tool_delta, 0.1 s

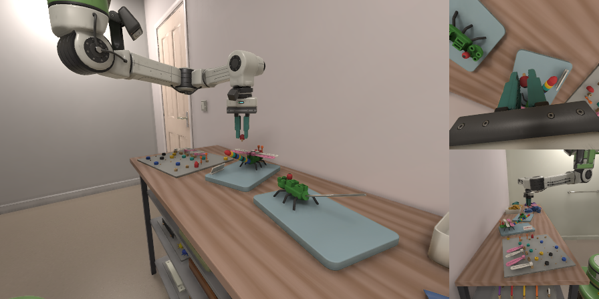R 58 111 689, 1 100 3, -98 0 20, 17. Base. Camera 325, 0 23 97, 100 1 0

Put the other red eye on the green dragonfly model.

R514461499503486527494
